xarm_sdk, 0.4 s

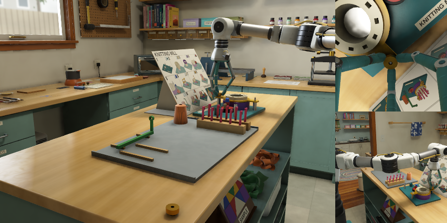R 609 -580 74, 2 -2 -100, 100 5 2, 19, tips 0 -17 199, 12 8 199, -14 9 199. Camera 278 780 311, 39 -89 -23, -92 -39 -1
arm.set_servo_cartesian([609.4, -580.5, 74.0, 179.0, 1.0, 92.7])
arm.set_gripper_position(94)
arm.move_thumb(0.0, -16.7, 198.7)
arm.move_index(12.3, 8.4, 199.2)
arm.move_middle(-14.2, 9.0, 199.4)

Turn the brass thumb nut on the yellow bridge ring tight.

arm.set_servo_cartesian([609.7, -581.5, 73.2, 179.0, 0.9, 127.2])
arm.set_gripper_position(123)
arm.move_thumb(0.0, -19.3, 198.9)
arm.move_index(15.0, 10.4, 199.4)
arm.move_middle(-16.3, 10.3, 199.8)
